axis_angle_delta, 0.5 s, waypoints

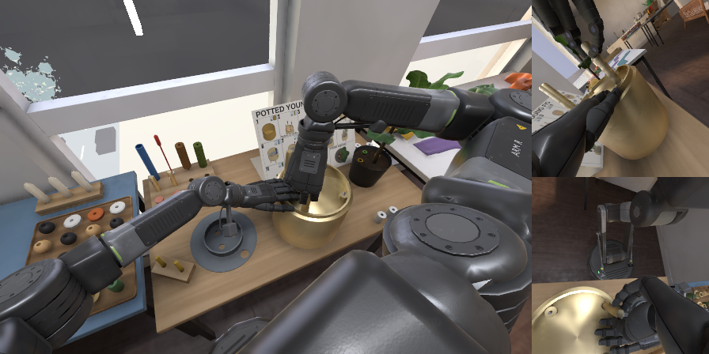R 256 -341 273, 25 -34 -91, -55 72 -42, 12, tips 15 35 123, 26 62 125, 6 62 125, -9 40 58, -21 40 53. L 325 -283 126, -8 -28 -96, 28 91 -29, 30, tips 56 -104 74, 27 -143 97, 4 -153 102, -18 -145 97, -40 -122 86. Base. Head -38 48. Camera 64 -50 687, 51 -41 -76, -62 -79 1

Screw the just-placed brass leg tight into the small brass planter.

right position: -0.2 -0.2 0.0; rotation: 0.00 -0.01 -1.00 61.2; gripper: 0.0; thumb: 0.3 2.5 -1.1; index: -0.4 -1.4 -0.5; middle: 0.0 -1.2 -0.5; ring: -0.1 0.2 -0.2; little: 0.0 0.1 -0.1
left position: 0.0 0.3 -1.1; rotation: 0.99 -0.14 -0.02 3.3; gripper: 1.4; thumb: -0.1 0.0 0.1; index: 0.0 0.1 0.1; middle: 0.1 1.9 1.6; ring: 0.0 0.1 0.0; little: 0.0 0.0 0.1
base: 0.0 0.0 0.0
